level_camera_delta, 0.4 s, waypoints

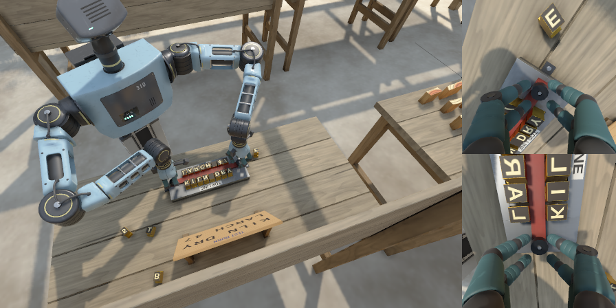R -260 867 437, 0 100 0, 28 0 -96, 24, tips 18 -20 131, 19 20 131, -19 20 131, -19 -20 131. L 24 866 531, 0 100 -1, 78 -1 -63, 24, tips 19 21 131, 19 -20 131, -19 -20 131, -19 20 131. Base. Camera 1791, -1 84 55, 100 1 0

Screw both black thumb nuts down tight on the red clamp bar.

R500507500501446501489t500506500i500495500m500495500r500504500 L500507500500442500490t500496500i500505500m500507500r500495500 B500500500
